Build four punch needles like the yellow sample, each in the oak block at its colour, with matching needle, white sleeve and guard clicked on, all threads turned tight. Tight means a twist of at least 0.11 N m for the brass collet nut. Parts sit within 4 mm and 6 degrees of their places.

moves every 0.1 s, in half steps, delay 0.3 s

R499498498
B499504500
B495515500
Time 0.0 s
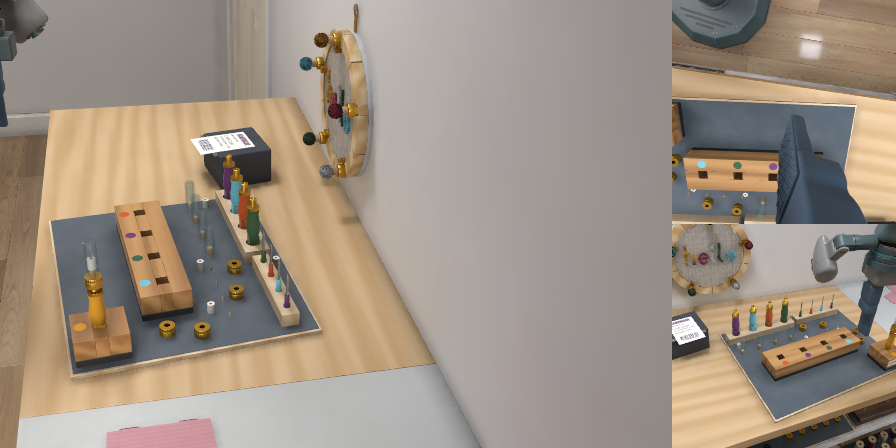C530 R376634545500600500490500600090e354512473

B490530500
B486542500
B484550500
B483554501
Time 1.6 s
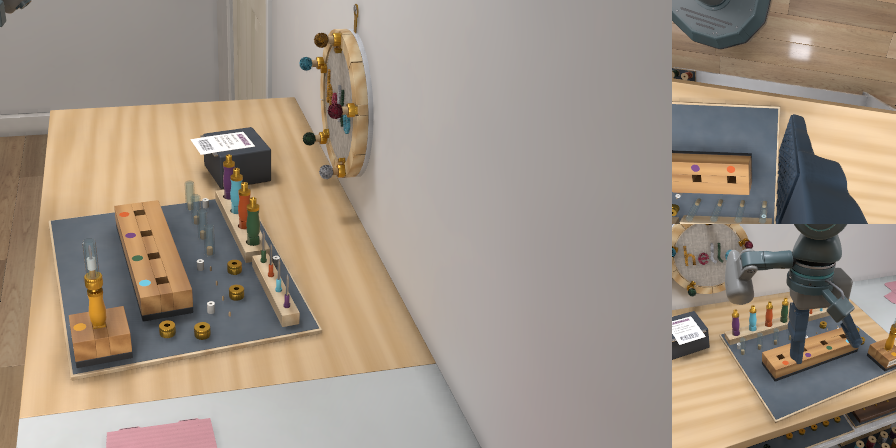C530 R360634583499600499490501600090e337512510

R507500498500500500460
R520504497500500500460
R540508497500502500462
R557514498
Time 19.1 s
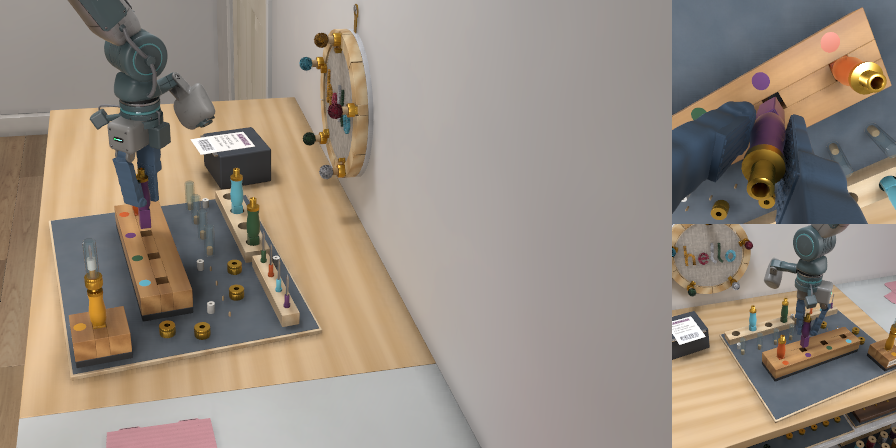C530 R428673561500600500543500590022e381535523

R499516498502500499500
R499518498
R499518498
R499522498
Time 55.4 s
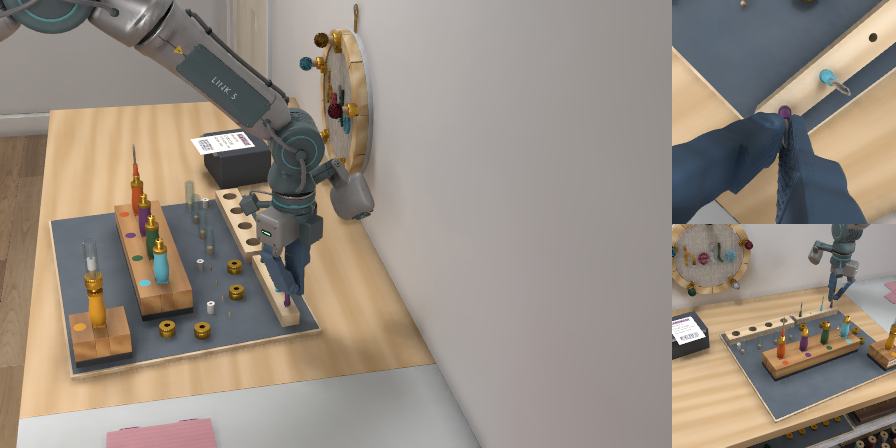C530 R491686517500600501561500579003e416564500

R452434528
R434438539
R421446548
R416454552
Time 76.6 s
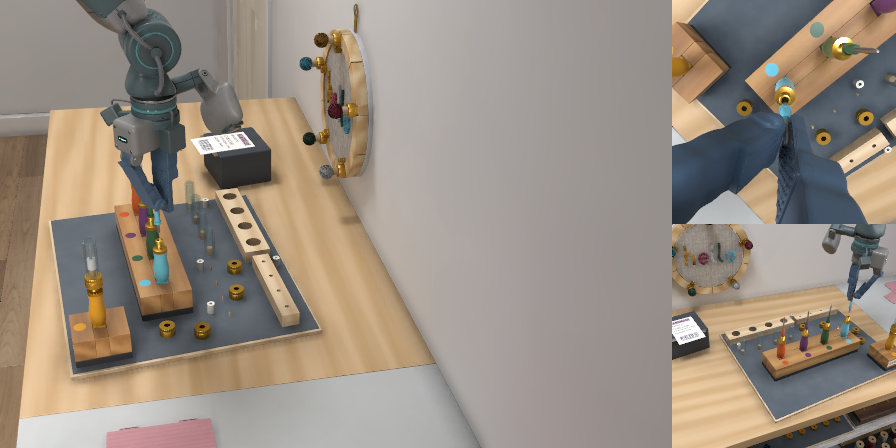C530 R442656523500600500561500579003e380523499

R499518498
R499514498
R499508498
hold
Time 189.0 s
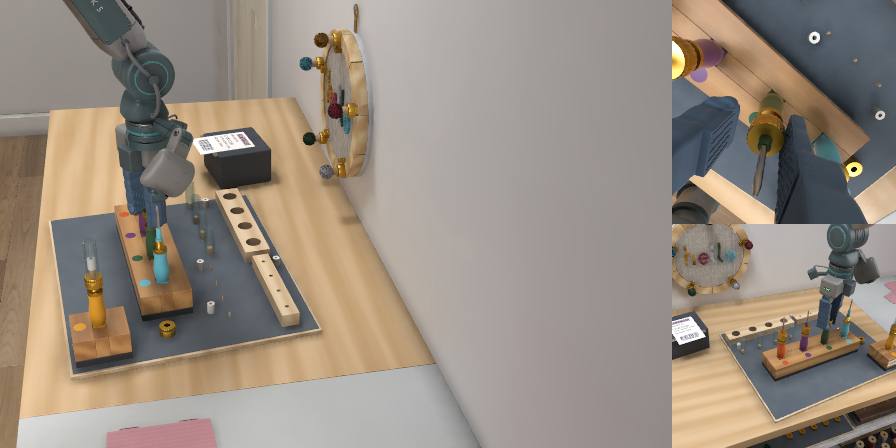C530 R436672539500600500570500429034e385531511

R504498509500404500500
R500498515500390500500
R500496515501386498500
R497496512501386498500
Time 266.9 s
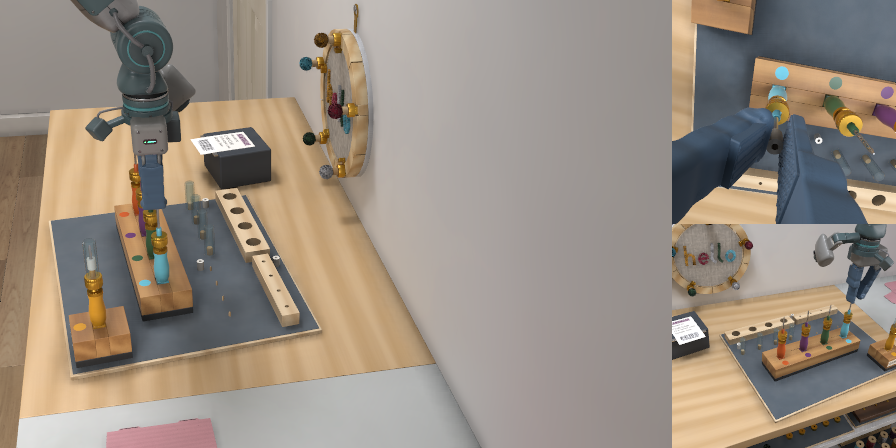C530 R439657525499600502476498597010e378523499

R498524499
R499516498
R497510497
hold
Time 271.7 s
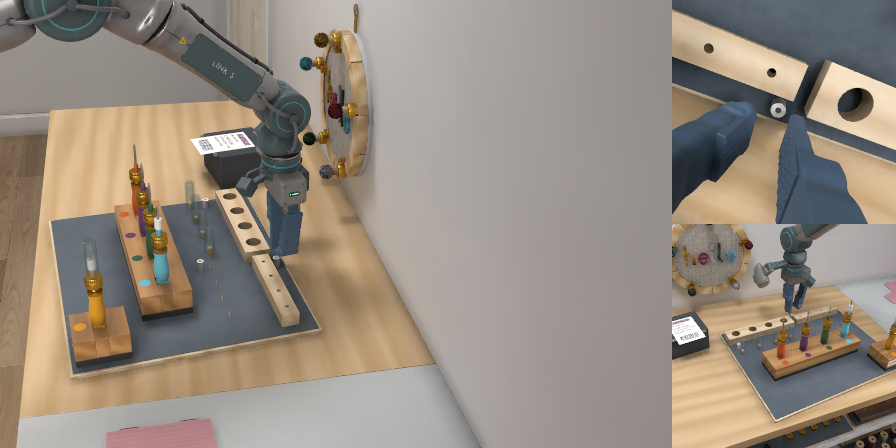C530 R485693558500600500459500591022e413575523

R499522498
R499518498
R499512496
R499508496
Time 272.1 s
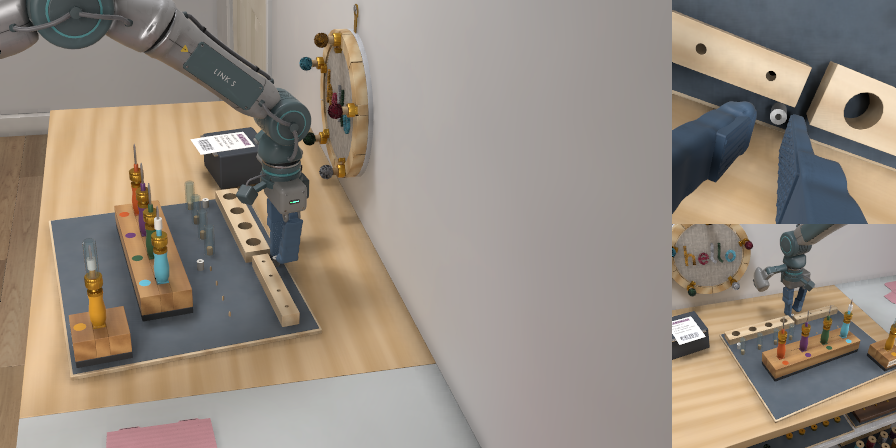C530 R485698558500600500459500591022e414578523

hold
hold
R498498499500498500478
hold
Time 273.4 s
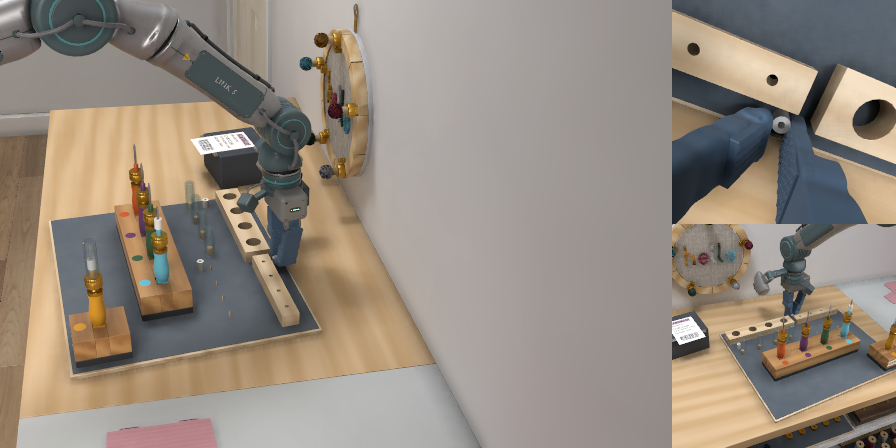C530 R485700557500600500459500591011e415580523

R473424492502500501500
R456418487
R441418483504500501500
R431422480503500503500
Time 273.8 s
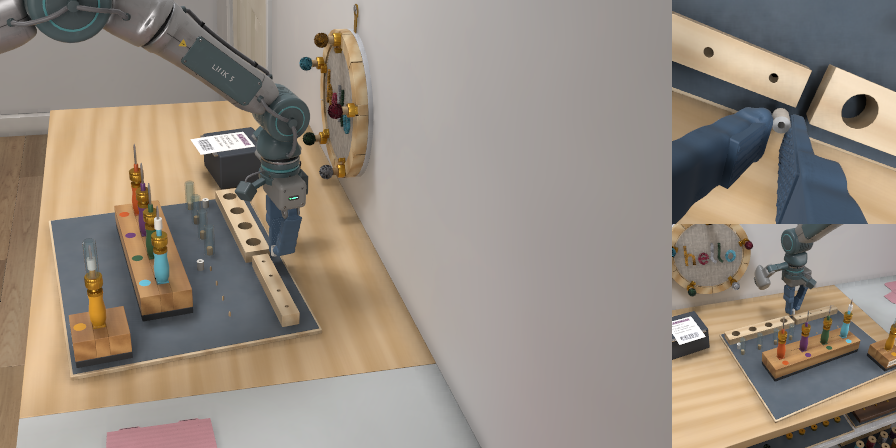C530 R483691557500600500459500591011e411569521

R425428478505500504500
R421432477505500506500
R419436476503500505500
R419438476503500505500
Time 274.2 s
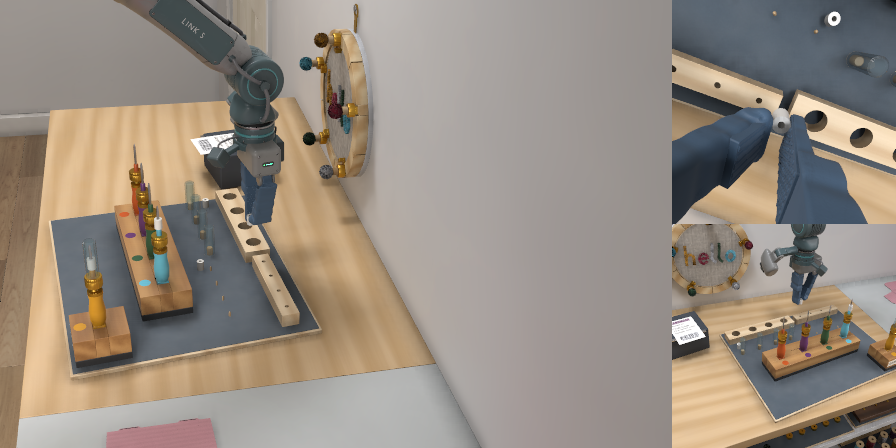C530 R473676554500600502458498591011e404554518

R419442476503500503500
R424446476503500503500
R431454478
R443464481501500502500
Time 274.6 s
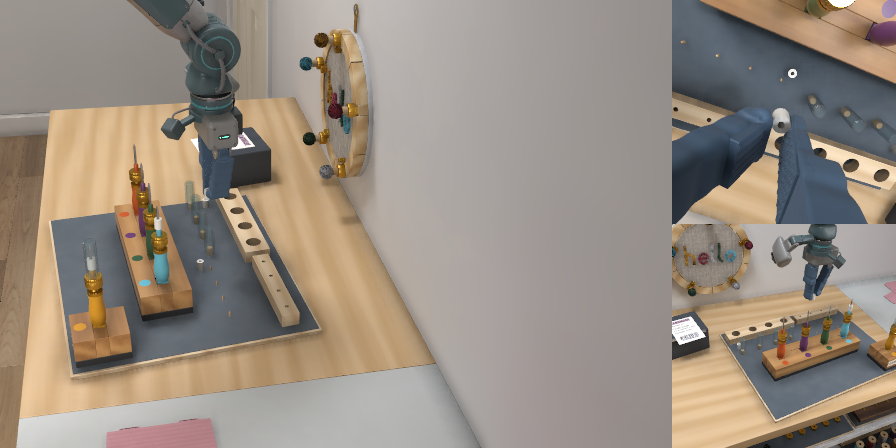C530 R454661549498600506459494591011e388533511

R452474486
R462482489501500502500
R474490490
R485498494
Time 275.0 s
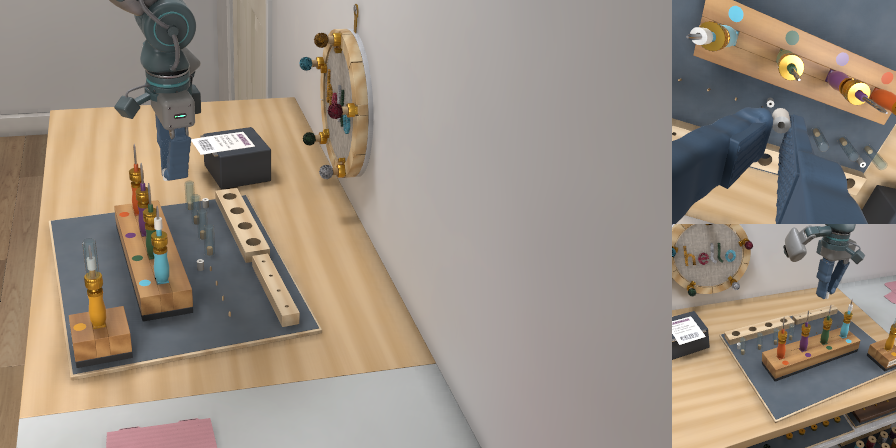C530 R440652545497600508459492591011e377524506

hold
R496500499
hold
hold
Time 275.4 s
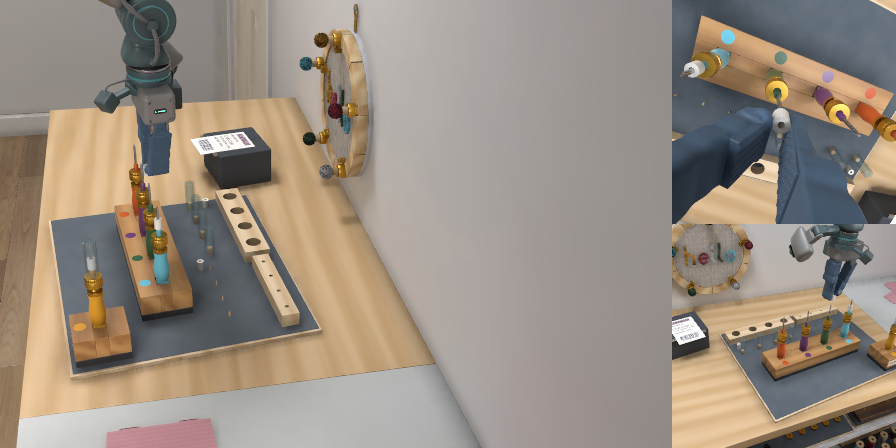C530 R435651544496600508459491591011e375522505

hold
R501502498497500497500
R501508498495500496500
R500514500495500496500
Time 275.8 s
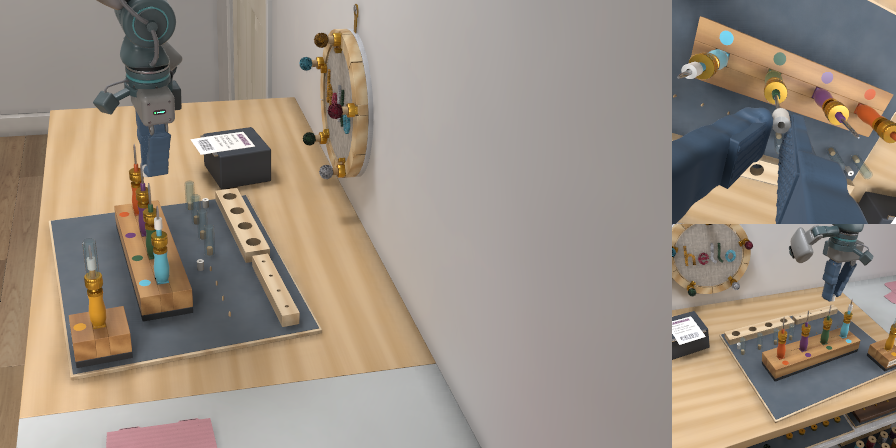C530 R435651544496600508459491591011e375522505

R499516498
R497518497
R497518495
R499522498
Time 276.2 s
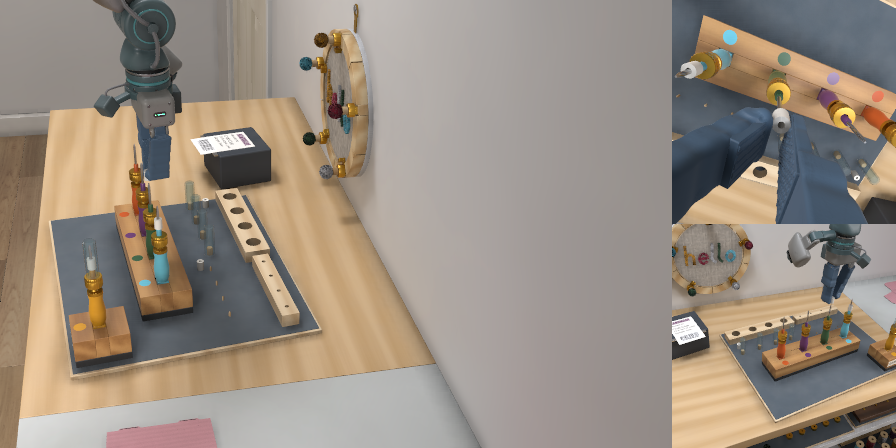C530 R436654544498600505459495591011e376524507

R499528498
R499528498
R499524498
R499516498
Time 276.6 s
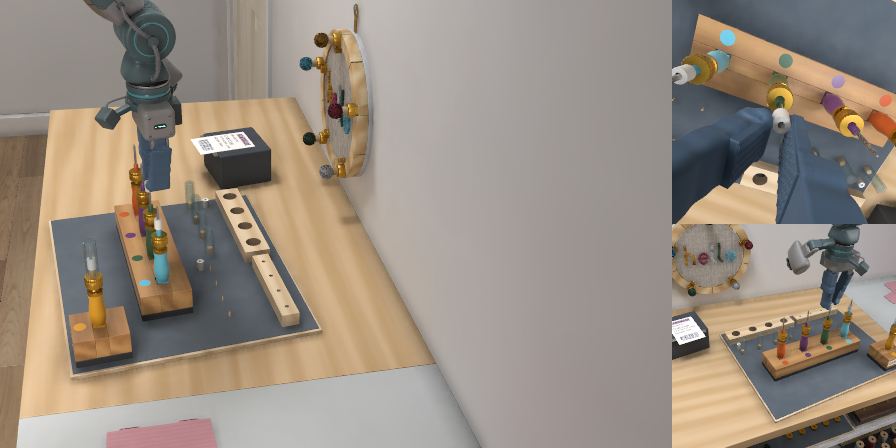C530 R436659544498600505459495591011e378525508

R499510498
hold
hold
R498498499502500501511
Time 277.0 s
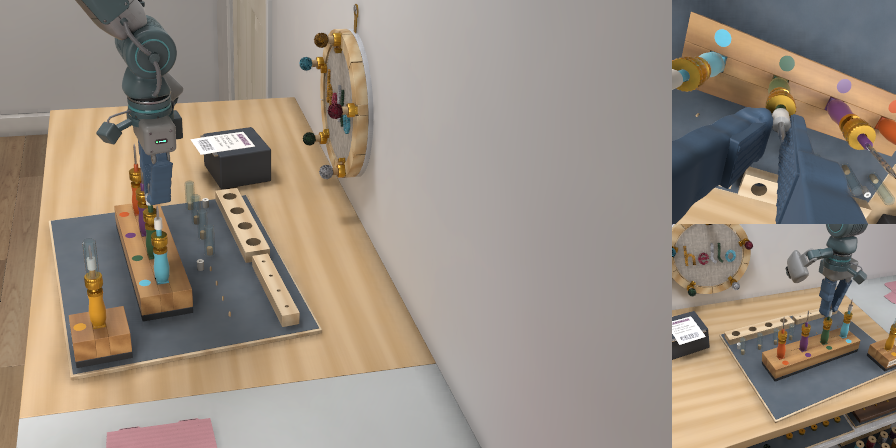C530 R436664544498600505459495591011e381528510

hold
R499498498
hold
hold
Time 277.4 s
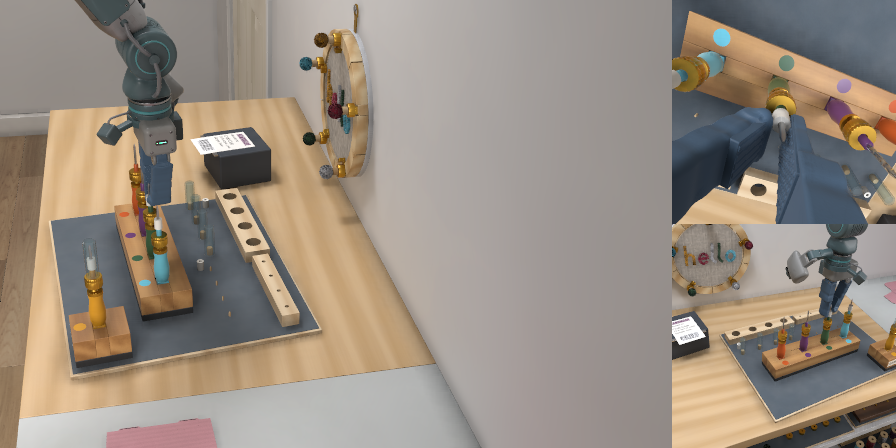C530 R436664544498600505459494591013e382528510

R496488499
R496478501
R498462501
R498452501
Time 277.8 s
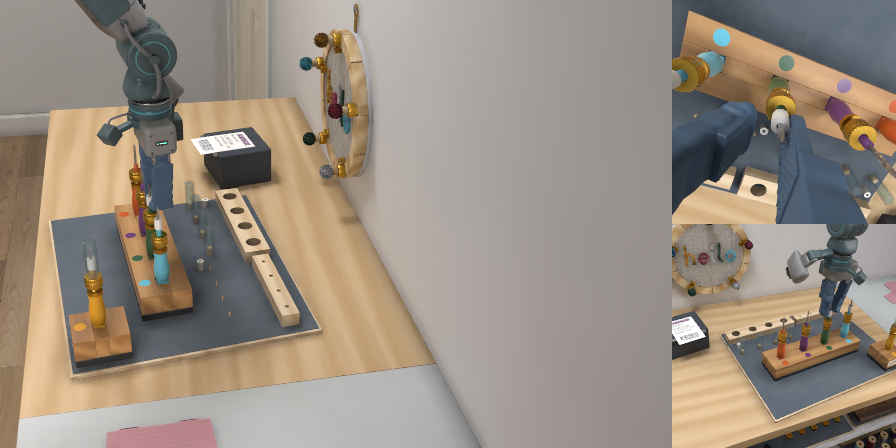C530 R436664544498600506459494591022e382528510

R498450499
R500458500500502500500
R512474503
R521492506498504499500
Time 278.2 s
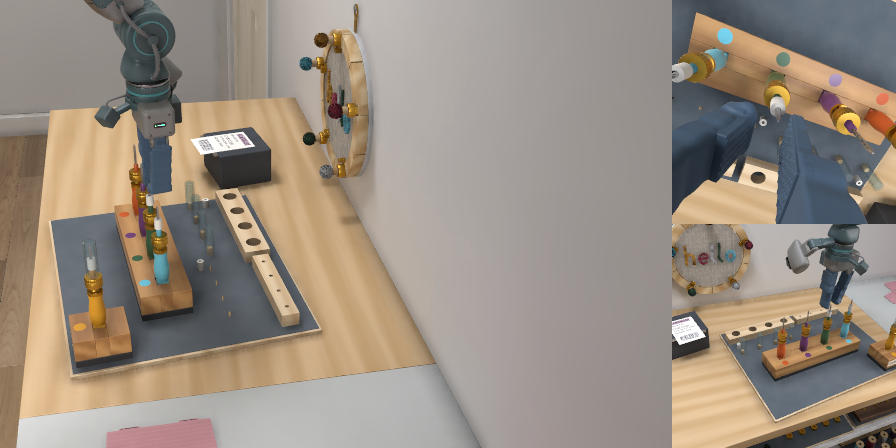C530 R435655545498600506459494591022e377524507

R535514510498512499500
R542532512498522499500
R548550514498534499500
R548560514498544499500
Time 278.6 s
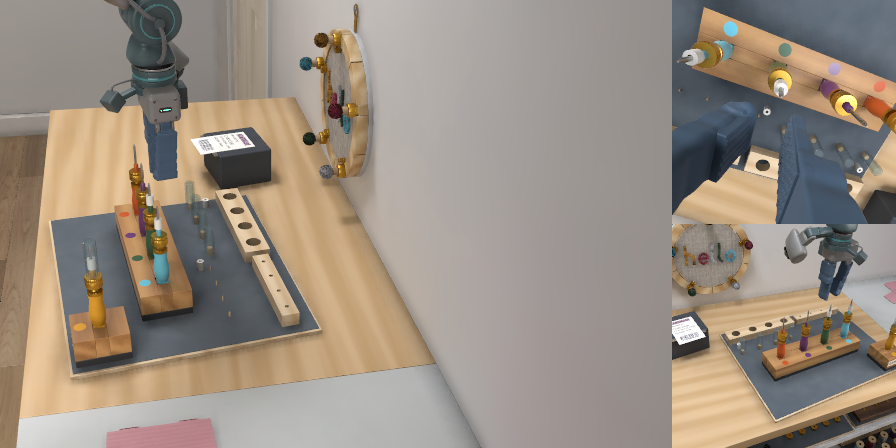C530 R440653546499600505463495593022e378525508

R540568512498550499500
R531574509496554499500
R521576506497550497500
R513574504499544498500
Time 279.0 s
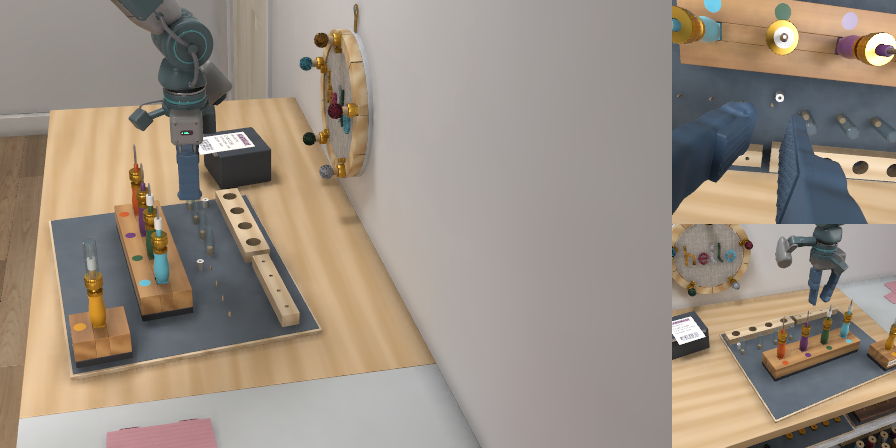C530 R450666550499600503493497600022e390536514

R508566500498536499500
R504560499498526499500
R502548499501516498500
R499538498501510498500
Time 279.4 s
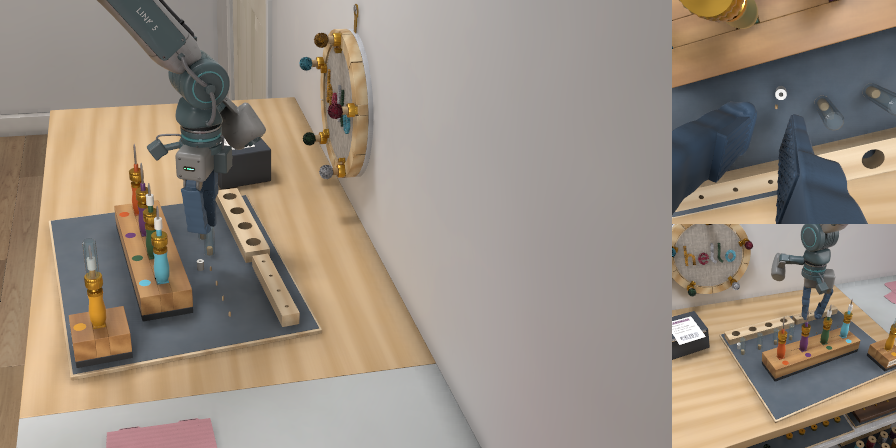C530 R454683551499600500527500596022e398547519

R499524498
R498514499
hold
hold
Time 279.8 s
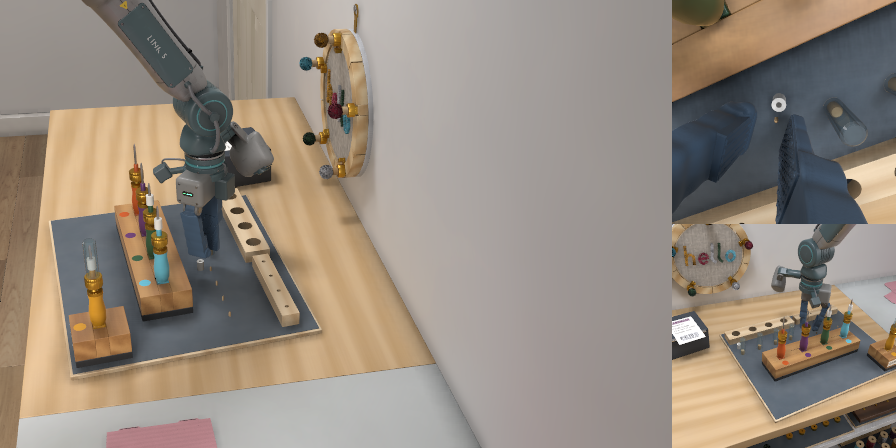C530 R455691551500600500535500594022e401552521

R499496498
hold
R499498498
R498502499
R498506499
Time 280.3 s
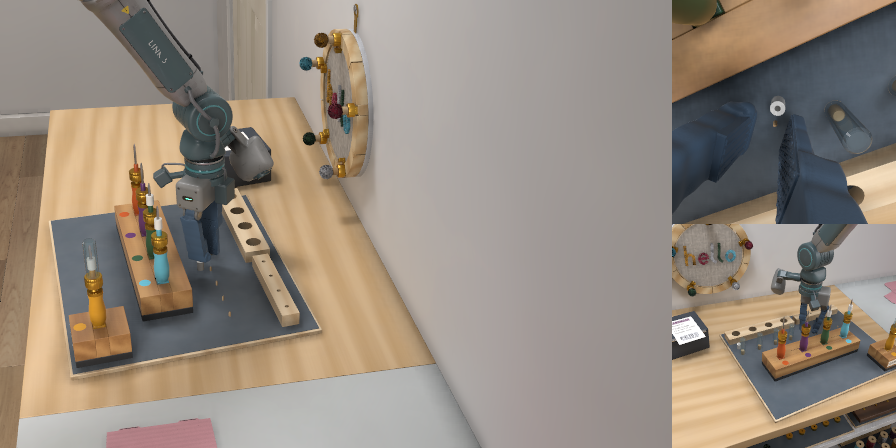C530 R455693551500600500535500594022e402554522

R499514498
R499522498
R497524497
R497520495
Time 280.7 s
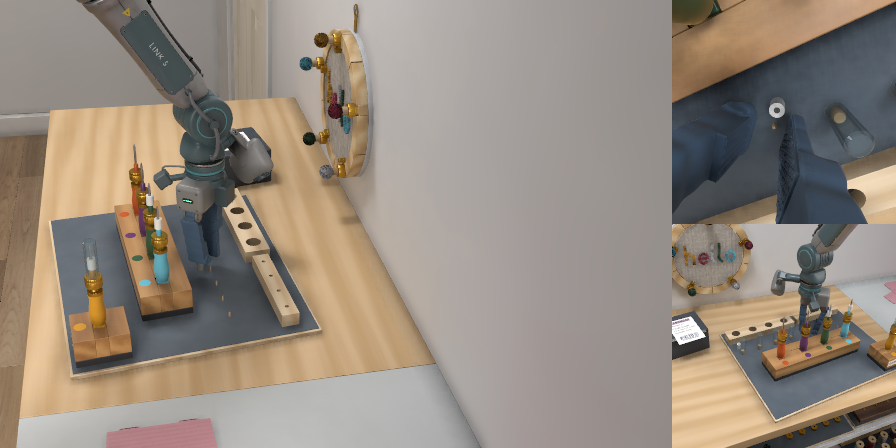C530 R455695551500600500535500594022e403555522

R497510495
R497506495
hold
hold
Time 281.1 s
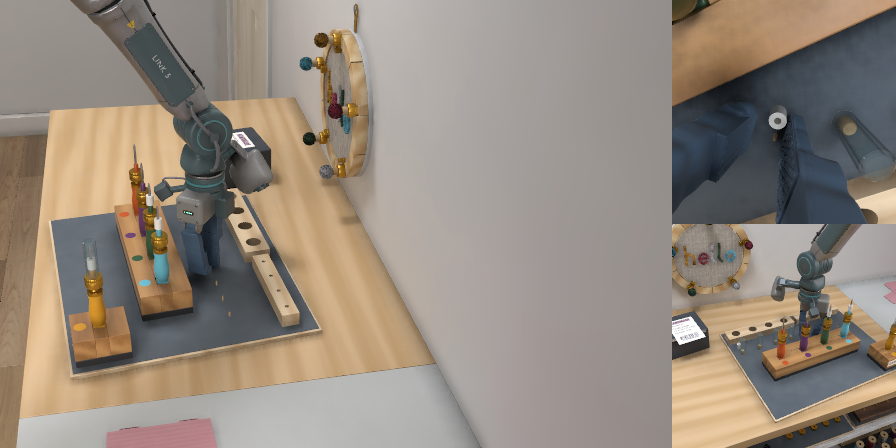C530 R455699551500600500535500594022e404558523

hold
R499498498500500500478
hold
hold
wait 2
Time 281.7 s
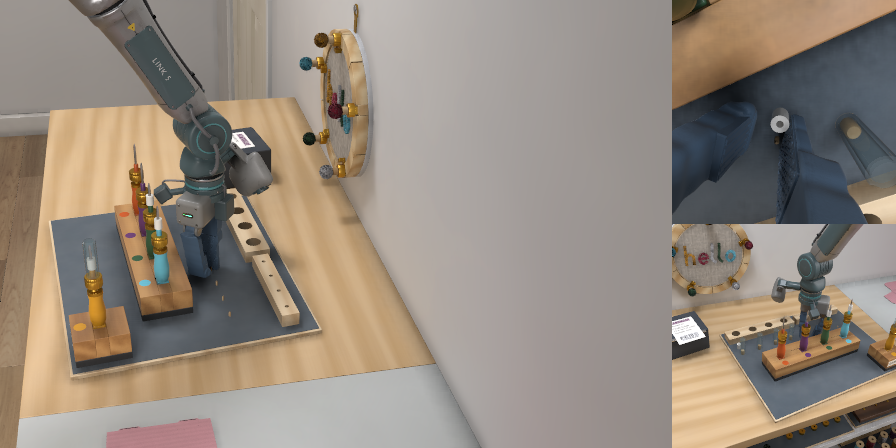C530 R454700550500600500535500594020e404558523

hold
R499494498
R499486498
R498470499
R498450499
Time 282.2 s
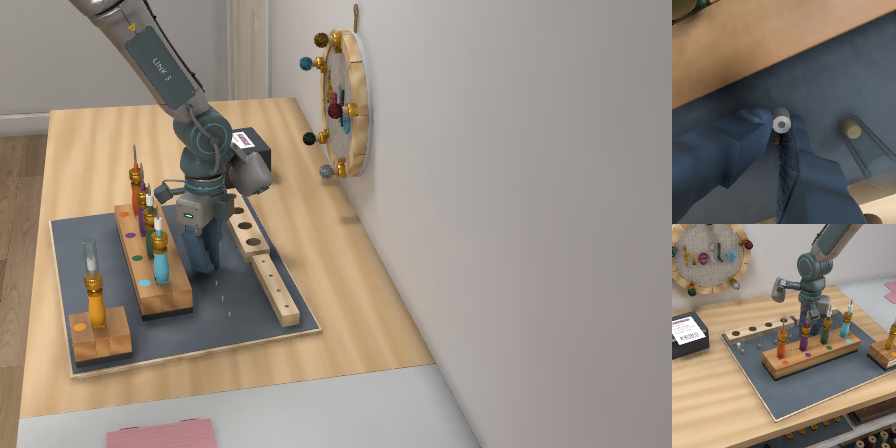C530 R454700550500600500535500594011e404558523

R496430501
R491414502502500501500
R487404509
R482402513504500499500
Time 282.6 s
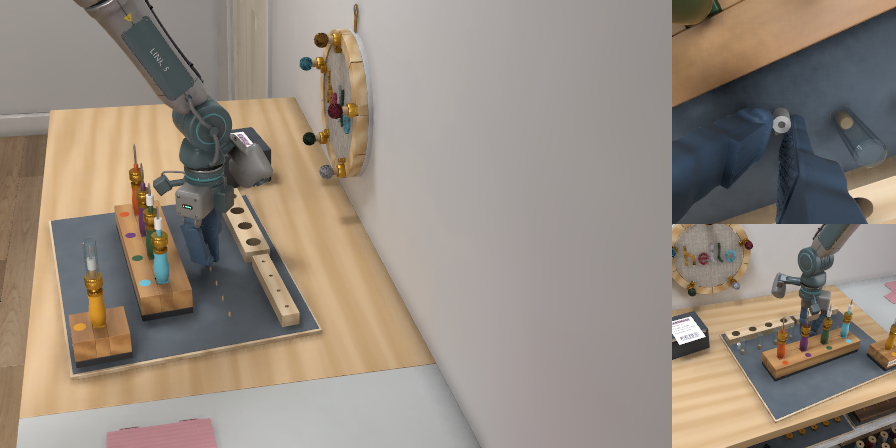C530 R455694550500600500535500594011e402554522

R473406521504500499500
R462410529504500499500
R451420538504500499500
R443432546504500499500
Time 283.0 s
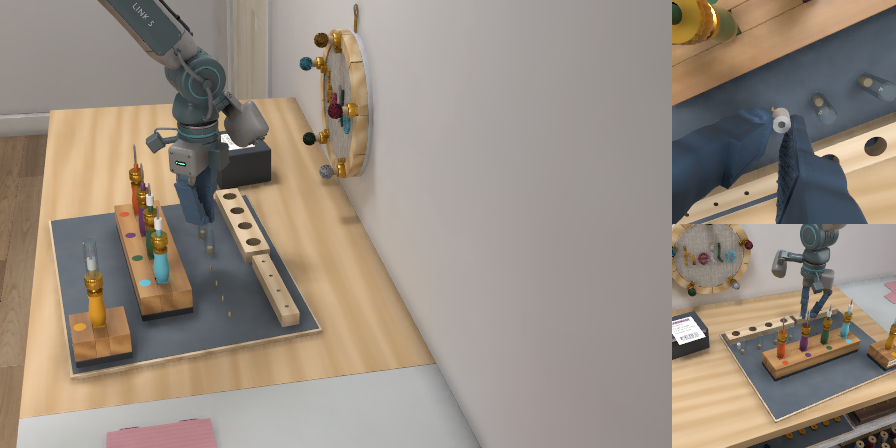C530 R451673553501600502535497594011e391539517

R437446552504500499500
R436458554504500499500
R438468548504500499500
R446474542
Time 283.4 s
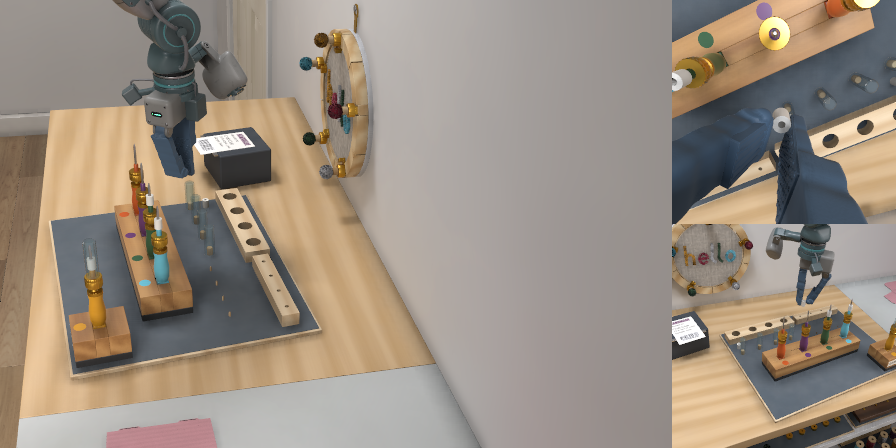C530 R441657562502600505535494594011e378529517

R454482535
R462490529
R473498519502500501500
R485502510
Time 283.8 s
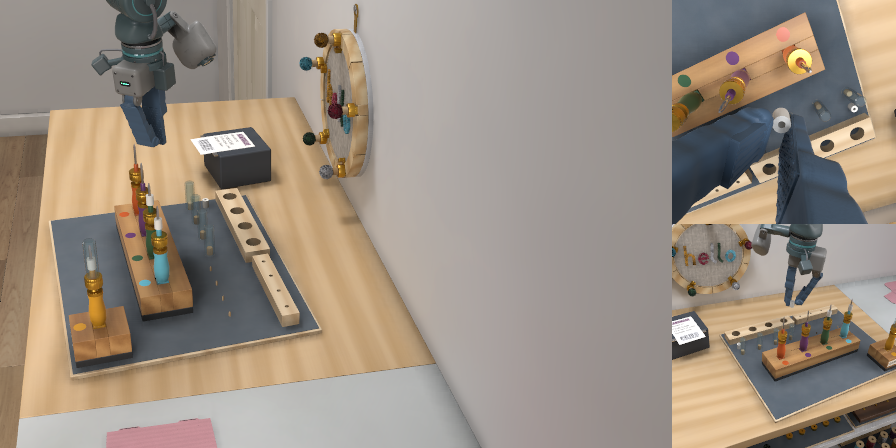C530 R429651573503600507535492593011e371526519

R493504502
hold
hold
hold
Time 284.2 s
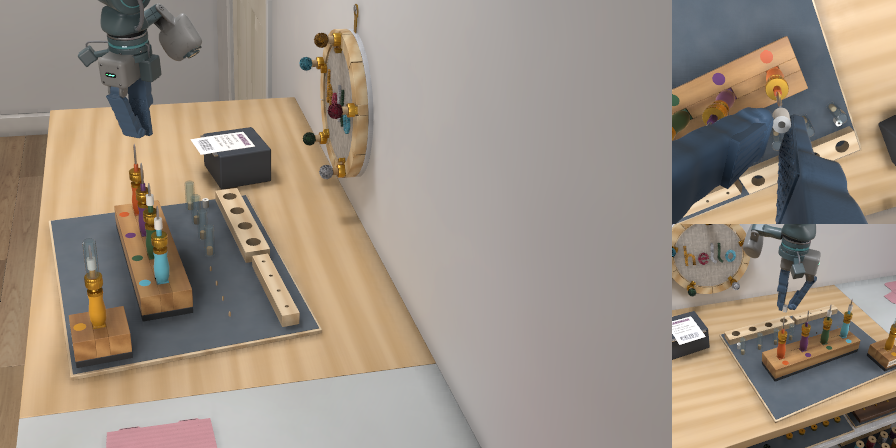C530 R424651577503600508535492593011e369526521

R499502498498500501500
R499508498494500500500
R499514498
R499516498
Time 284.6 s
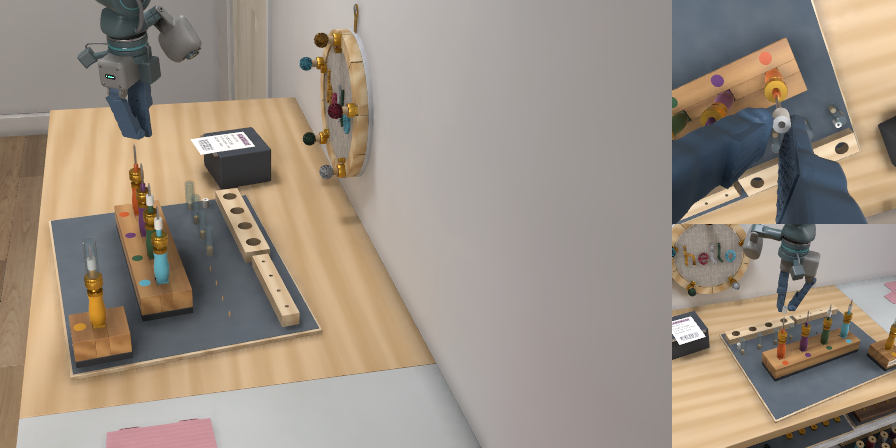C530 R424651577503600508535492593011e369526521

R497518495
R497518497
R498522499
R498526499
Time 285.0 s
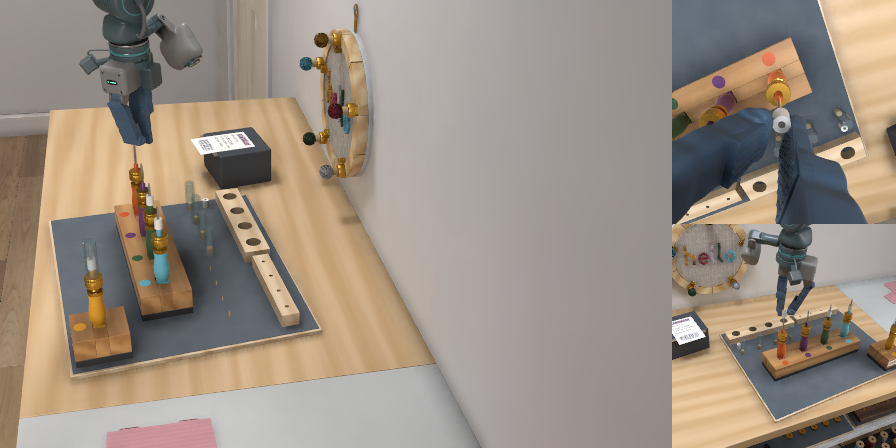C530 R424655577503600505535495594011e371528523

R499528498
R499524498
R499516498
R497508497
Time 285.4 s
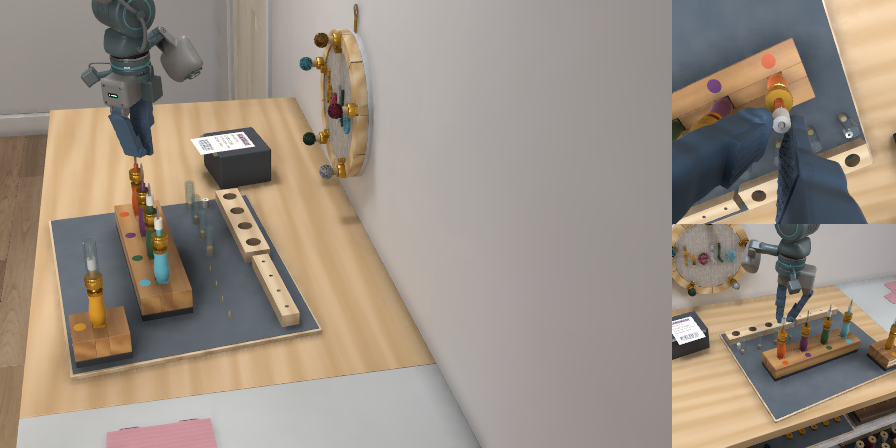C530 R424662577503600505535495594011e373530525

R499502498
hold
hold
hold
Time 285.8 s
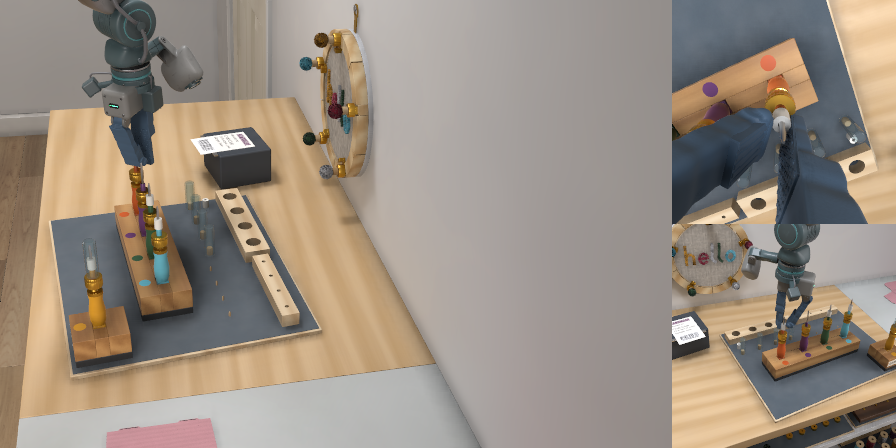C530 R424664577503600505535494594011e374532526

R499498498500500500518
hold
hold
hold
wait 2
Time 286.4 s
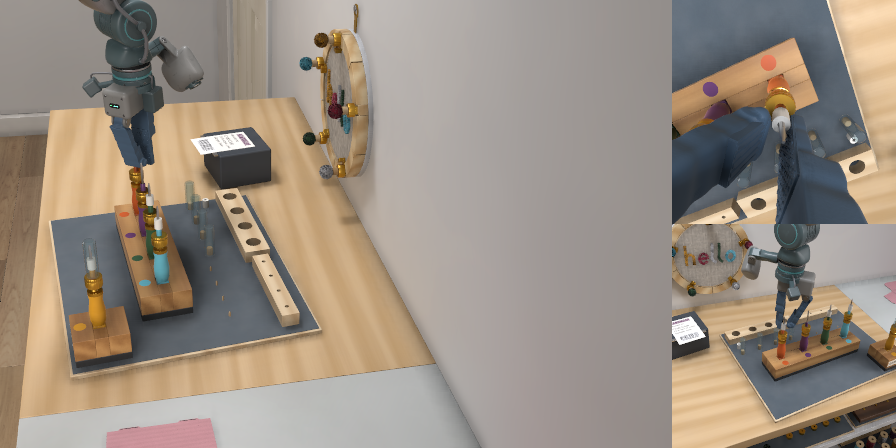C530 R424664577502600505535495594029e375532526

R498492499
R498484501
R499468502
R500452500
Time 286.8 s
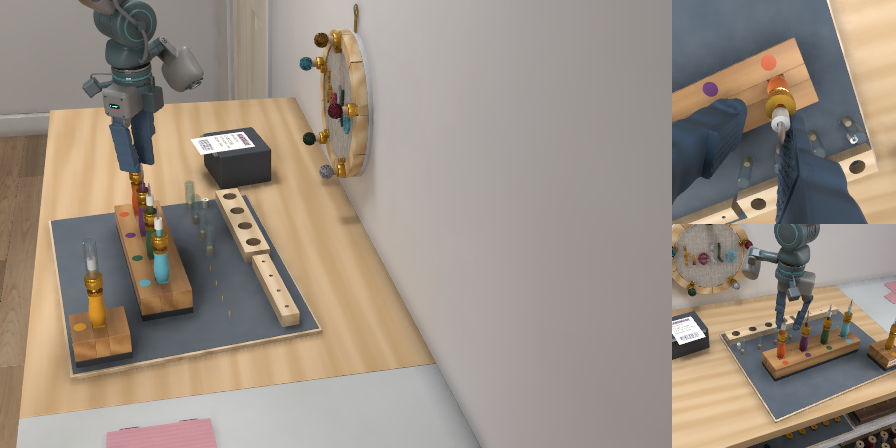C530 R424664577503600505535495594029e374532526

R499442502500498500500
R501444504
R506456514499492502500
R514474531499482502500
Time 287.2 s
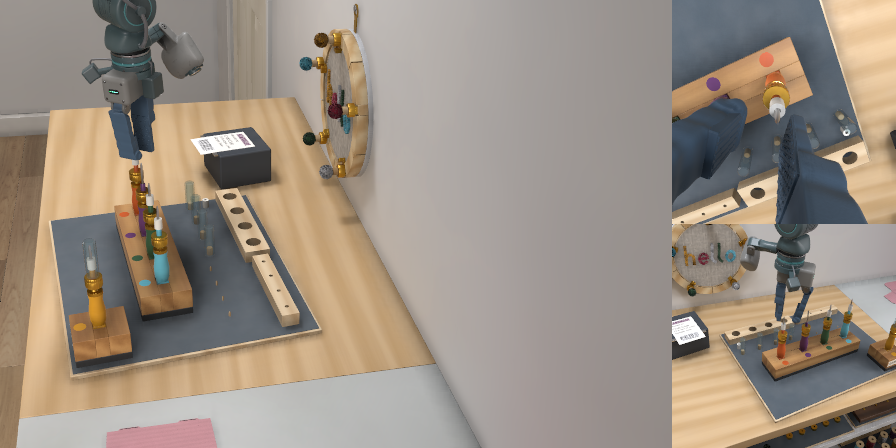C530 R424655578503600505534494594029e371528523

R520494545498466499500
R525510557498450499500
R527522558498438499500
R525532555498428499500
